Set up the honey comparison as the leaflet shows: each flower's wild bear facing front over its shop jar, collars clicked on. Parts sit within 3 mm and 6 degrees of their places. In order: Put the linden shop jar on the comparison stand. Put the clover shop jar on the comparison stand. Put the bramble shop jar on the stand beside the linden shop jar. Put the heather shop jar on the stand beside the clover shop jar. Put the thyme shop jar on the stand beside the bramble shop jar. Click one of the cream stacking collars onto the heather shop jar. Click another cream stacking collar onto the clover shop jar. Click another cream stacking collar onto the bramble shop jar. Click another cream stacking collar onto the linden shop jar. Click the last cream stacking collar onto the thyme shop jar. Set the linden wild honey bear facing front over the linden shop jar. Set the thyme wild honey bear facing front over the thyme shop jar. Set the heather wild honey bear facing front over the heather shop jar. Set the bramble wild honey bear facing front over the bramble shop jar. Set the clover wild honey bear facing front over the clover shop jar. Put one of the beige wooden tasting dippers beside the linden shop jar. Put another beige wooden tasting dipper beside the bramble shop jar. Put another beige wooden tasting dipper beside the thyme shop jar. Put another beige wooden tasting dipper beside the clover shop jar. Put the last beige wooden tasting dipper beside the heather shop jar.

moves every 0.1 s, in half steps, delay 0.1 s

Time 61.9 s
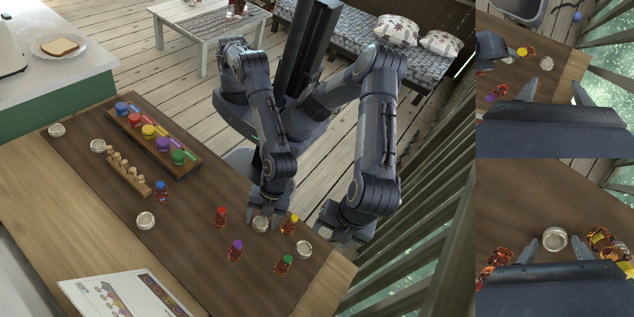C549 R545694353496598480598500480068e528613438 L581659329505599511590500456068e594578396

R499500503500500500470
hold
hold
hold
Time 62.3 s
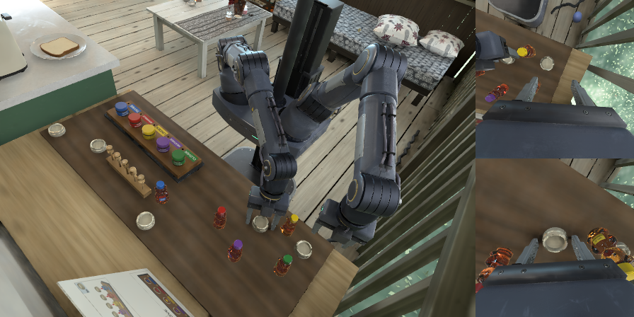C549 R545695353496598480598500480068e528614438 L581659329505599511590500456068e594578396

hold
hold
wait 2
R502494503
R500486504
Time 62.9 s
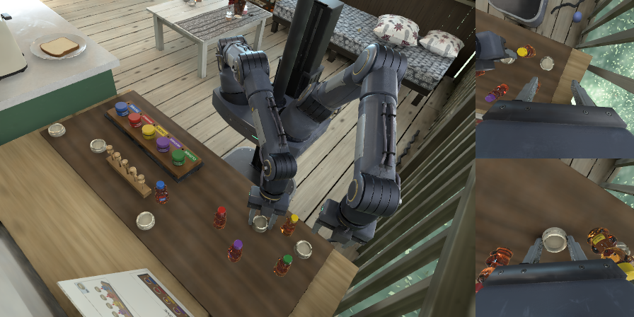C549 R545695353496598480598500480050e528614438 L581658329505599511590500456068e594578396

R493470508 L498504505
R481454515 L496512509
R455442534 L491536517
R429438556 L488560523
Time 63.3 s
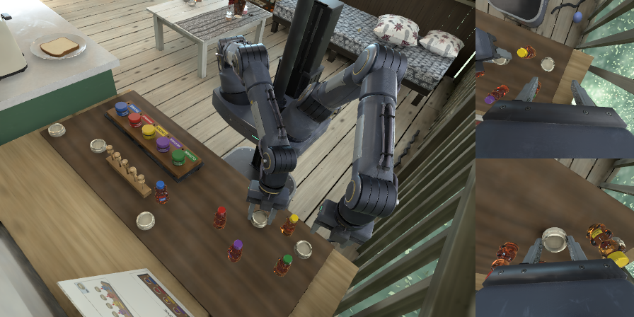C549 R544689355496598479598500481050e527609440 L581660329505599511590500456068e594578396

R408438573 L485580527
R395438582 L487590526
R391450587 L488590523
R391464587 L492580518
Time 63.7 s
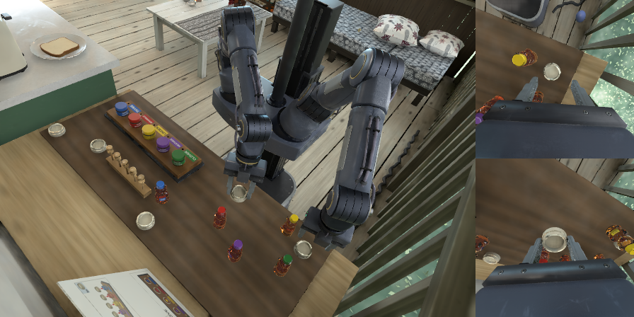C549 R524676370496598479598500481050e515590452 L578678334506599511590500456068e593580394

R388480586 L495556512
R388490586 L498530505
R392496586 L499510503
R392498586
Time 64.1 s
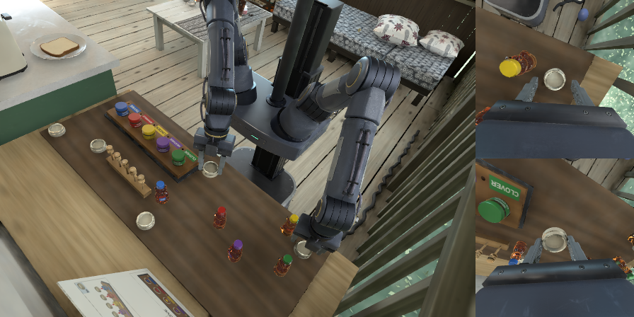C549 R501672387496598479598500481050e501578466 L577688336505599511590500456068e591583391

R390498585
R391500584
R394500585
R398500580
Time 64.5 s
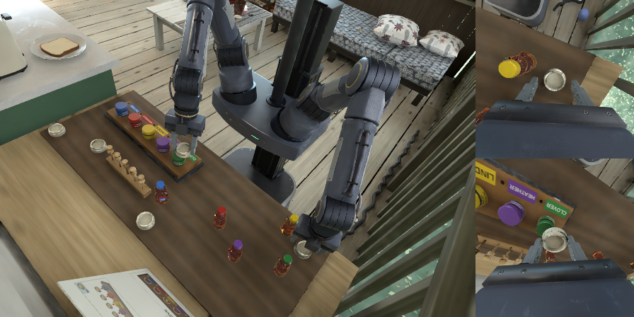C549 R482672402496598479598500481050e489573481 L577689336505599511590500456068e591584390

R411502571
R435506552
R466514529
R485518513
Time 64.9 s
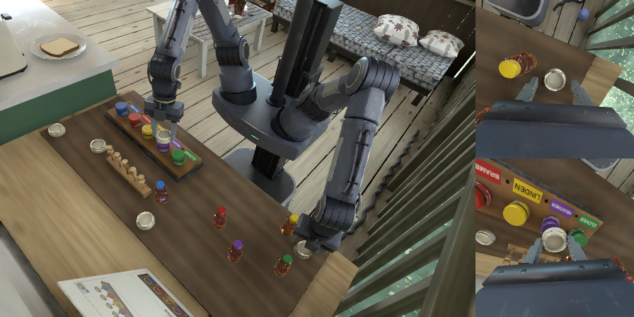C549 R463673417496598479598500481050e482572491 L577688336505599511590500456068e591584390

R497514504
R501506502
hold
hold
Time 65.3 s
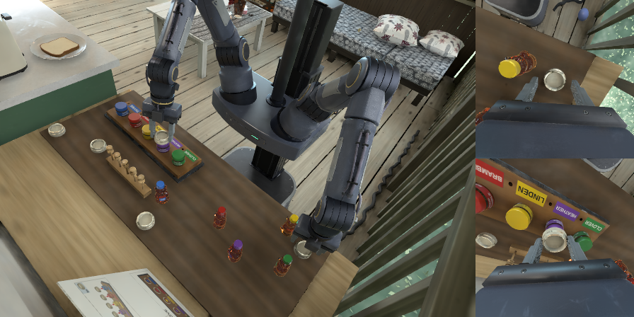C549 R462676417496598480598500481050e481572491 L577689336505599511590500456068e591584390

hold
hold
hold
R501500502
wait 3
R501502502 L501510502
R499508503 L501524502
R499516503 L499528503
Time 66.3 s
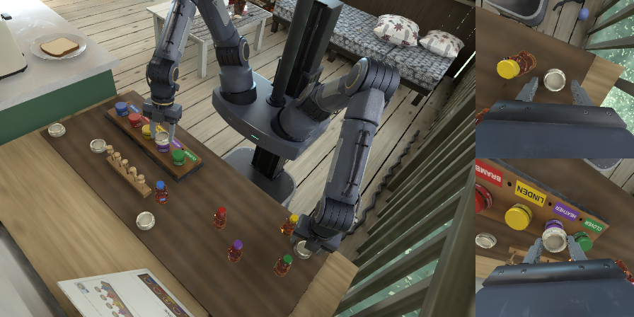C549 R462676417496598479598500481050e481573491 L577689336505599511590500456068e591584390

R499520503 L499522503
R502524503 L501514502
R502524503 L501508502500500500470
R500526504
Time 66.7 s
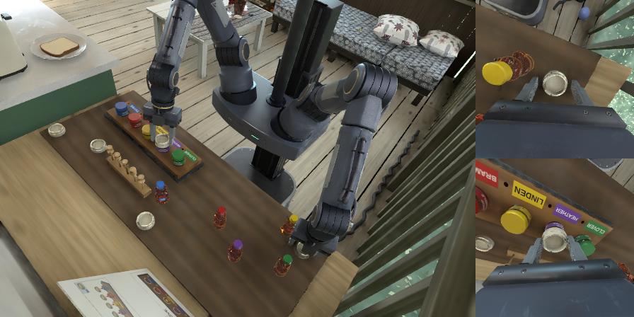C549 R462680417495598479598500481050e480574489 L577694336505599511590500456068e590586388

R501532506
R501530506
hold
R500510504
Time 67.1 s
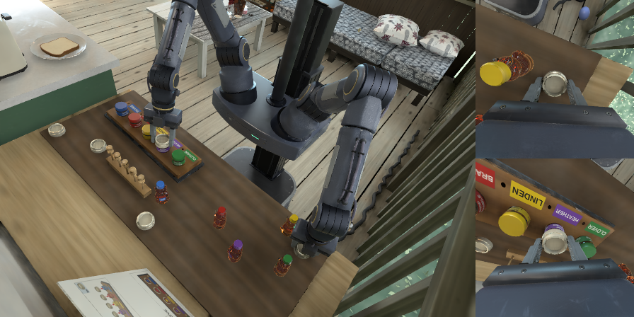C549 R462682417495597478598500480051e480574488 L577695336505599511590500456051e590586387

R500498504503500498511
R500492504
R502490503
R501490502
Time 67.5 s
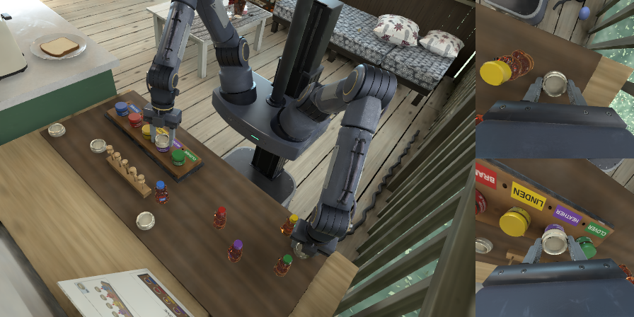C549 R462681418496598480598500480050e480574488 L576695336505599511590500456050e590586388

hold
hold
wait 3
R501480502 L501482502
R499462503 L501460502
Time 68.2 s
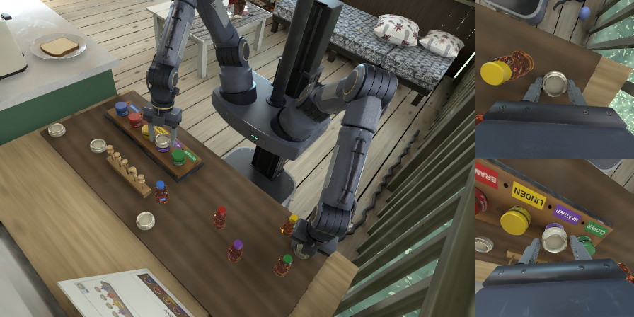C549 R462681418496598480598500480062e480574489 L577695336505599511590500456050e590586388

R494452501 L499428503
R483456503502502499507 L496406505
R451472502506506499500 L479394516
R418490505508512498500 L460396532
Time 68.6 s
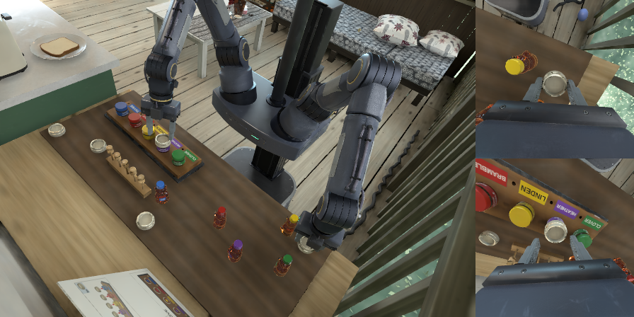C549 R460672417496598480598500480062e481572492 L576682336505599510590500456050e592581393

R391500506510514497500 L427408550500502500500
R385500508512516498500 L405428567502504499500
R379502506512516498500 L388456582502506499500
R381508505511516496500 L384484584
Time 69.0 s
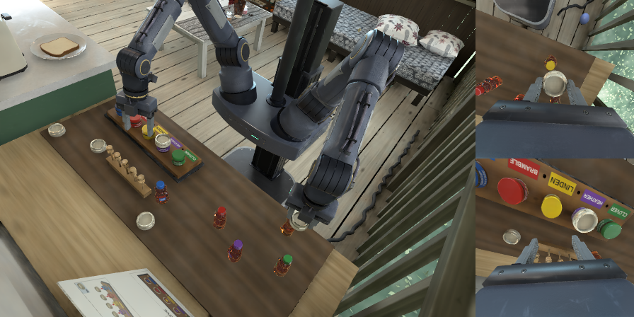C549 R441671418496599488596500471069e474577488 L563664345506599510589500455050e592574403

R379528506511516496500 L384498584500504500500
R386550505511516496500 L385500581500504500500
R406568505510514497500 L387498580501506502500
R427572505506510499500 L384500584501506502500
